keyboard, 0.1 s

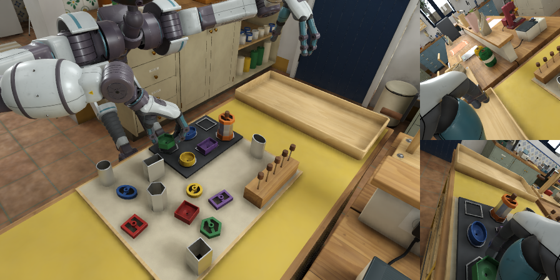R -117 581 697, 0 100 -1, 95 0 30, 47, tips 21 23 153, 30 90 155, 6 90 155. L 292 356 954, 0 100 0, -62 0 78, 119, tips 21 14 152, 30 -130 154, 6 -130 154. Camera 651, 3 64 76, 100 -4 0

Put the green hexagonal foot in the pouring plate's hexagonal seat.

R> d1 f2 w1 x15
